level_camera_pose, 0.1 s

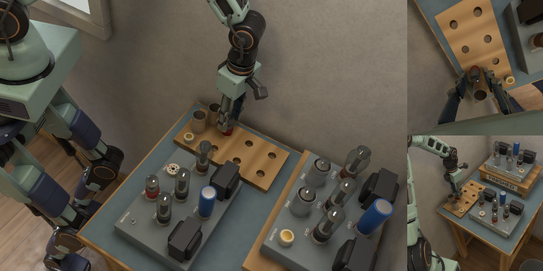R 134 759 677, 0 100 0, -65 1 -76, 45. Base. Camera 833, 7 78 63, 100 -8 0
R534690419500600500435501424045 B500500500

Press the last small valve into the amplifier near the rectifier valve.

R534692419501600500435501424044
